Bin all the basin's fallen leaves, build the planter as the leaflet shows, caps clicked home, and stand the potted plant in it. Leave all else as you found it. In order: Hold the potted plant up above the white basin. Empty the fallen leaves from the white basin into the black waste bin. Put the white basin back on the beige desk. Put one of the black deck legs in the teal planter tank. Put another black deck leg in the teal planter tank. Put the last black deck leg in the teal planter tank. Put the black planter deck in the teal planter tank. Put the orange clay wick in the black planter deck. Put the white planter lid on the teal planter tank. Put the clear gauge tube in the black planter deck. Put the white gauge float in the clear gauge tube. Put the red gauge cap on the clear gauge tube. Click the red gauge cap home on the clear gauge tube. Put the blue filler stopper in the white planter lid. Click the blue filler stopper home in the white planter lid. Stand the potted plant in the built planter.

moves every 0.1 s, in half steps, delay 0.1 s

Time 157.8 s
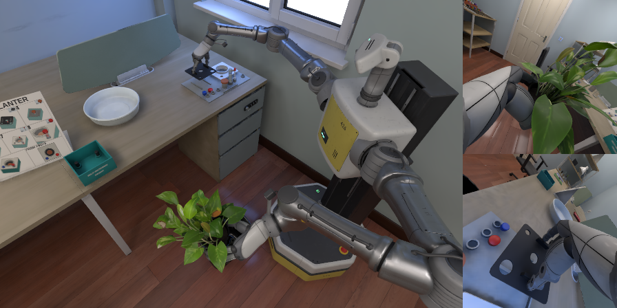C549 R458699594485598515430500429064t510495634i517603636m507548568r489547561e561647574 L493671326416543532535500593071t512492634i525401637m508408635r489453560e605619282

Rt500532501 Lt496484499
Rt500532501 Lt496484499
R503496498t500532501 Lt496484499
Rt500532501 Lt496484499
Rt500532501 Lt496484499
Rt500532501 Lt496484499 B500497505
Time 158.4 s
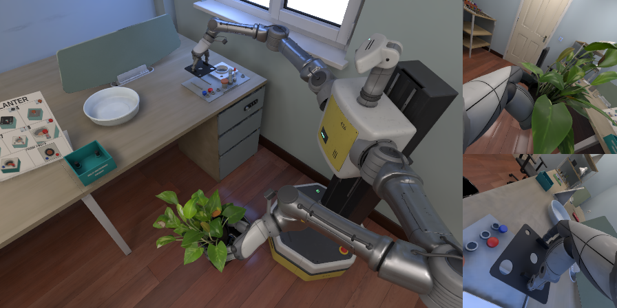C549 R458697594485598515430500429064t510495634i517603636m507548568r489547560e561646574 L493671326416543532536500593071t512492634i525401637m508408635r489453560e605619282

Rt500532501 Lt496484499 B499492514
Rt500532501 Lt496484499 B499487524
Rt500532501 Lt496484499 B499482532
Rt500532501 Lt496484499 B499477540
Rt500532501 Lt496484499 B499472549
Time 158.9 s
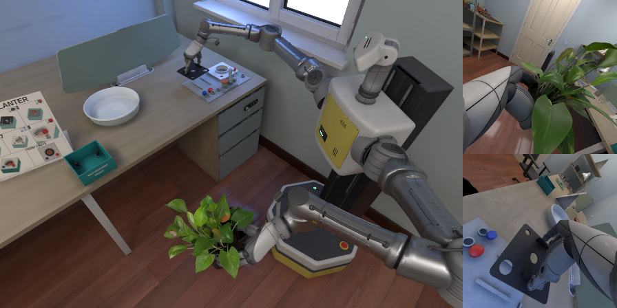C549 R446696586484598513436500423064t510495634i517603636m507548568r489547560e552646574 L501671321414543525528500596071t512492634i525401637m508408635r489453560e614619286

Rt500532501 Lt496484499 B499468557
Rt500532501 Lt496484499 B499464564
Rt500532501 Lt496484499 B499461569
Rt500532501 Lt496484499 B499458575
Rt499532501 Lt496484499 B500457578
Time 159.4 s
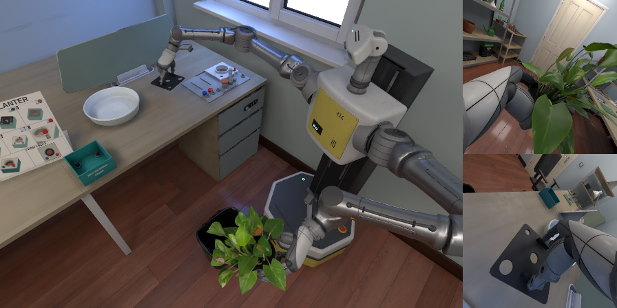C549 R413696558482598510455500411064t510495634i517603636m507548568r489547560e521646571 L526671313410543505506500600071t512492634i525401637m508408635r489453560e642619302

Rt499532501 Lt496484499 B500455582
Rt499532501 Lt496484499 B500454583
Rt499532501 Lt496484499 B499452585
Rt499532501 Lt496484499 B499453584
Rt499532501 Lt496484499 B500454583
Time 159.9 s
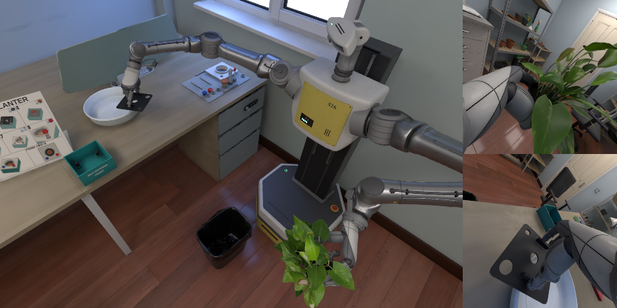C549 R380697510480598504483500401064t510495634i517603636m507548568r489547560e479646555 L562671310413543478476500597071t512492634i525401637m508408635r489453560e675619334

Rt499532501 Lt496484499 B500455580
Rt499532501 Lt496484499 B500456577
Rt499532501 Lt496484499 B499460572
Rt499532501 Lt496484499 B499463567
Rt499532501 Lt496484499 B499466561
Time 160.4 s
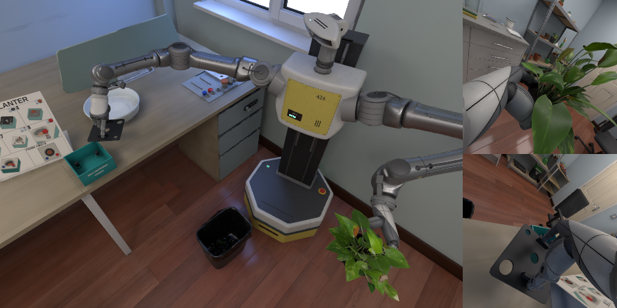C549 R363697458480598498512500401064t510495634i517603636m507548568r489547560e446646528 L594671317422543455450500586071t512492634i525401637m508408635r489453560e696619373

R504494501499500502500t499532501 Lt496484499 B499470554
Rt499532501 Lt496484499 B499474547
Rt499532501 Lt496484499 B499479538
Rt499532501 Lt496484499 B499484529
Rt499532501 Lt496484499m499514498 B499489520
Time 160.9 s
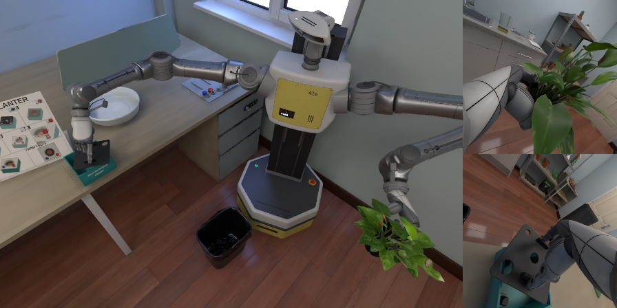C549 R361697424480598494529500404064t510495634i517603636m507548568r489547560e429646507 L612671326431543442435500576071t512492634i525401637m508408635r489453560e704619401

Rt499532501 Lt496484499 B500494510
Rt499532501 Lt496484499
Rt499532501 Lt496484499
Rt499532501 Lt496484499
Rt499532501 Lt496484499
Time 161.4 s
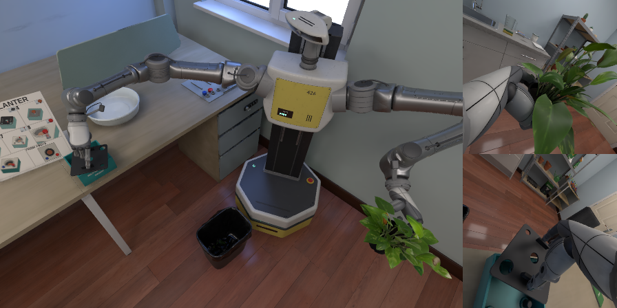C549 R361696419480598494531500405064t510495634i517603636m507548568r489547560e426646502 L615671327433543440433500574071t512491634i525401637m507408635r489453560e705619406

Rt499532501 Lt496484499
Rt499532501 Lt496484499
Rt499532501 Lt496484499
Rt499532501 Lt496484499
Rt499532501 Lt496484499
Rt499532501 Lt496484499
R502496501500502500500t499532501 Lt496484499
R500496504500506500500t499532501 Lt496484499
R497498505500512500500t499532501 Lt496484499
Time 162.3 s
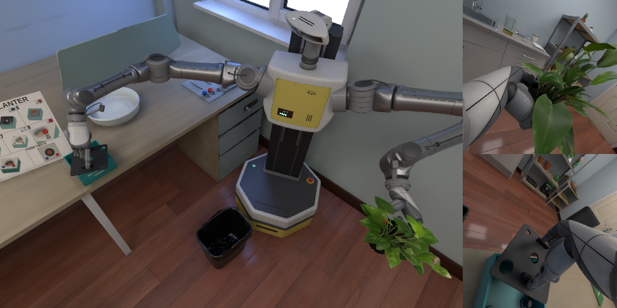C549 R361697419480598494530500405064t510495634i517603636m507548568r489547560e426646502 L615671327433543440433500574071t512491634i525401637m507408635r489453560e705619406

R494500510500522500500t499532501 Lt496484499
R488500512499528502500t499532501 Lt496484499
R487500513499532502500t499532501 Lt495484499
R486500512500536500500t499532501 Lt495484499
R485502514500536500500t499532501 Lt495484499
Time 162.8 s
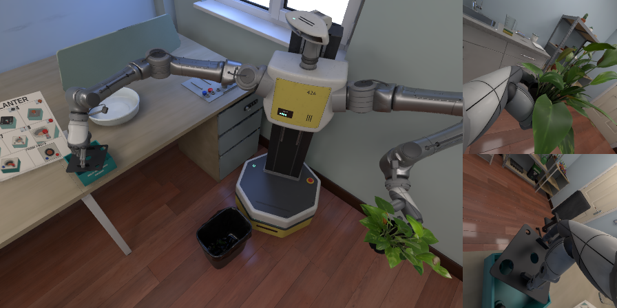C549 R357697422479598499508500400064t510495634i517603636m507548568r489547560e426643507 L615671327433543440433500574071t512491634i525401637m507408635r489453560e705619406

R485500514499536502500t499532501 Lt495484499
R485500514499536502500t499532501 Lt495484498
R486500512499536502500t499532501 Lt495484498
R485502514499536502500t499532501 Lt495484498
R485502514500536500500t499532501 Lt495484499m501514497
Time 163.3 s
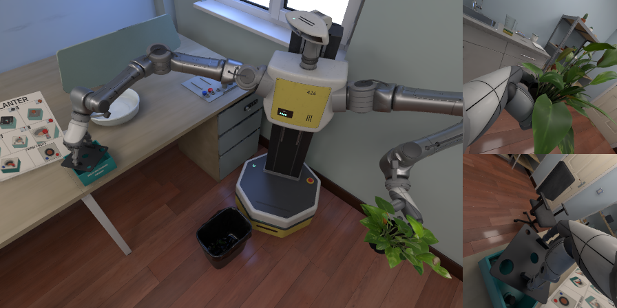C549 R353699425480598505474500403064t510495634i517603636m507548568r489547560e427640511 L615671327433543440433500574071t512491634i525401637m507408635r489453560e705619406

R485502514500536500500t499532501 Lt495484499
R485500514500536500500t499532501 Lt495484499
R485500514499536502500t499532501 Lt495484499
R485500514499536502500t499532501 Lt495484499
R486502512500532500500t499532501 Lt495484499
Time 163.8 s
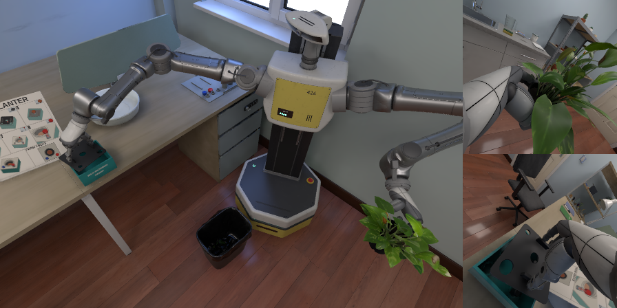C549 R348700429483598511444500417064t510495634i517603636m507548568r489547560e427640511 L615671327433543440433500574071t512492634i525401637m508408635r489453560e705619406

R489500510500526500500t499532501 Lt495484499
R494500506502518501500t499532501 Lt495484499
R497496505501512503500t499532501 Lt495484499
R500496504t499532501 Lt495484499
Rt498532501 Lt495484499
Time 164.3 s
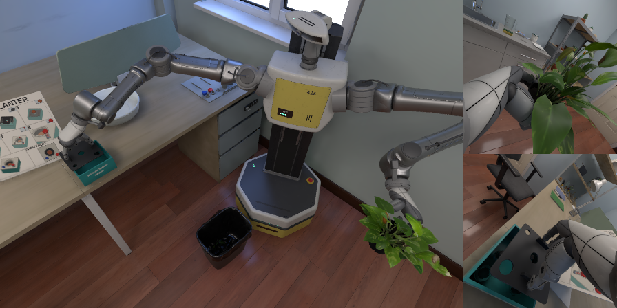C549 R345701431485598515430500429064t510495634i517603636m507548568r489547560e427642510 L615671327433543440433500574071t512492634i525401637m508408635r489453560e705619406

Rt498532501 Lt495484499
Rt498532501 Lt495484499
Rt498532501 Lt495484499
Rt498532501 Lt496484499
Rt498532501 Lt496484499
Rt498532501 Lt496484499
Rt498532501 Lt496484499
Rt498532501 Lt496484499
R506496501t498532501i502470501 Lt496484499m499513498
R518498501499500497500t498532501 Lt496484499
R525504501t498532501 Lt496484499
R523516500t498532501 Lt496484499m500514498
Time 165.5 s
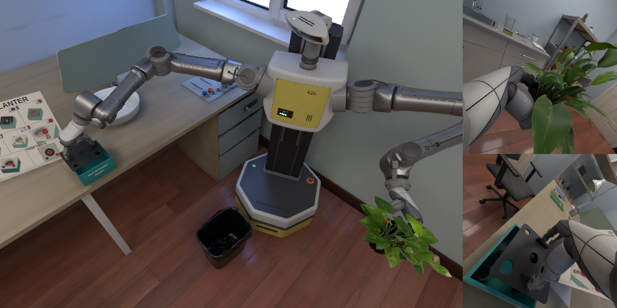C549 R347701431485598515430500429064t510496634i518604636m507548568r489547560e427641511 L615671327433543440433500574071t512492634i525401637m508408635r489453560e705619406

R516524500t498532501 Lt496484499
R509524501t499532501 Lt496484499
R504518500t499532501 Lt496484499
R504512500t499532501 Lt496484499
R503506502t499532501 Lt496484499
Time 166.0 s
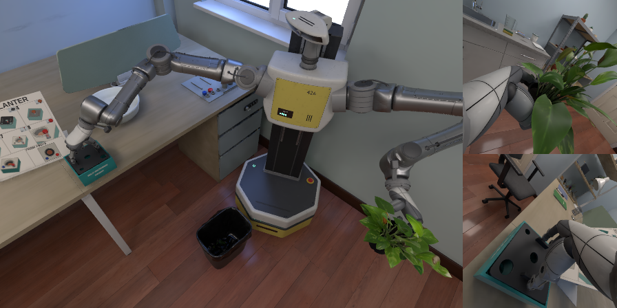C549 R350707431486598515430501429064t510496634i518604636m507548568r489547560e427642512 L615671327433543440433500574071t512491634i525401637m508408635r489453560e705619406

R502502501500500500500t499532501 Lt496484499
R503500499t499532501 Lt496484499
Rt499532501 Lt496484499
Rt499532501 Lt496484499
Rt500532501i501470500 Lt496484499
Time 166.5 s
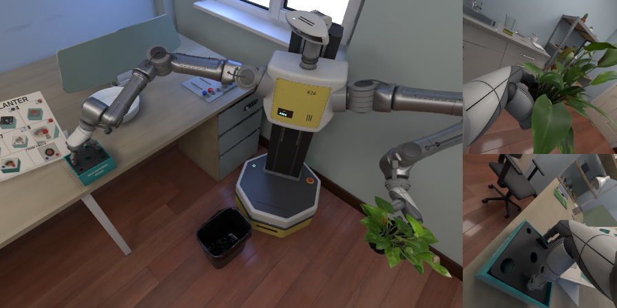C549 R350709431486598514430501429064t510496634i517604636m507548568r489547560e427643512 L615671327433543440433500574071t512491634i525401637m508408635r489453560e705619406

R503504502t500532501 Lt496484499
R503512502t500532501 Lt496484499
R503518499t500532501 Lt496484499
R503518499t500532501e497506489 Lt496484499
R504516500t500532501 Lt496484499
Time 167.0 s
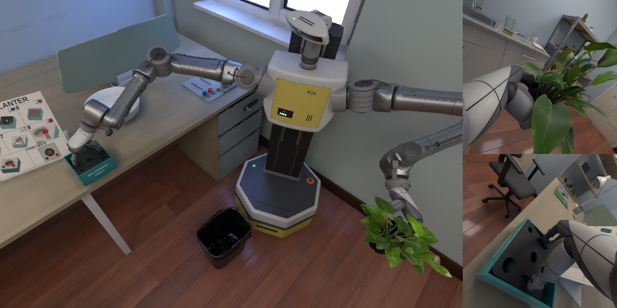C549 R350711431486598514430500429064t510495634i517603636m507548568r489547560e427644512 L615671327433543440433500574071t512491634i525401637m508408635r489453560e705619406

R502510501t500532501 Lt496484499
Rt500532501 Lt496484499
Rt500532501 Lt496484499
Rt500532501 Lt496484499
Rt500532501 Lt496484499
Rt500532501 Lt496484499
Rt500532501 Lt496484499
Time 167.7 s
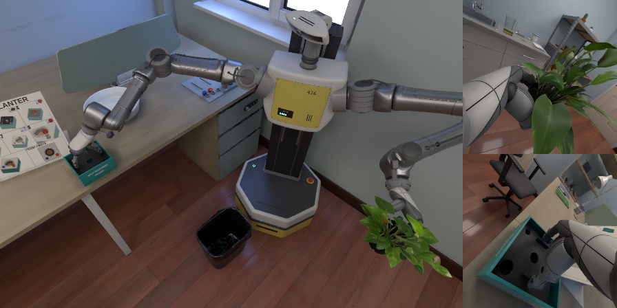C549 R350714431486598515430500429064t510496634i518604636m507548568r489547560e427644511 L615671327433543440433500574071t512491634i525401637m508408635r489453560e705619406

Rt500532501 Lt496484499
Rt500532501 Lt496484499
Rt500532501 Lt496484499
Rt500532501 Lt496484499
Rt500532501 Lt496484499
Rt500532501i500470501 Lt496484499
R503498502t500526501i500476501 Lt496484499
Rt500510501i500491501 Lt496484499
R502496501t500499500i501500500 Lt496484499
Rt500499500 Lt496484499
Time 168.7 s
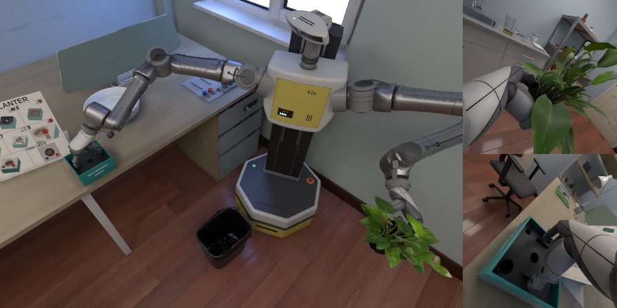C549 R350714431486598515430500429065t510495634i517605635m507548568r489547560e427644511 L615671327433543440433500574071t512491634i525401637m508408635r489453560e705619406

R502492501t500499500i500500501 Lt496484499
R503480502i500500501 Lt496484499
R503466502t500498500i500502500 Lt496484499
R503462502i500503500 Lt496484499
R502468501i500504499m500499502r500499502 Lt496484499
